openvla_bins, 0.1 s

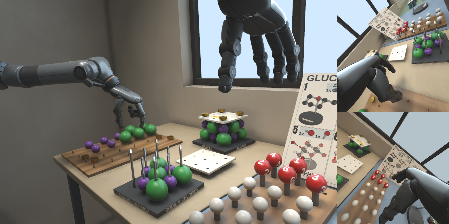R 129 -51 377, 8 98 20, 80 -18 57, 96, tips 17 -13 122, 29 106 123, 6 107 125, -18 107 121. L -123 41 814, 8 98 19, -99 5 13, 37, tips 17 -10 124, 27 -82 125, 6 -44 75, -13 -40 67. Base. Camera 329, -8 -98 -20

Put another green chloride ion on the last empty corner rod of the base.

128 128 128 128 128 128 255 128 128 128 128 128 128 128 128 128 128 128 128 122 127 146 128 131 129 98 128 128 128 128 128 128 128 128 128 128 128 128 128 128 128
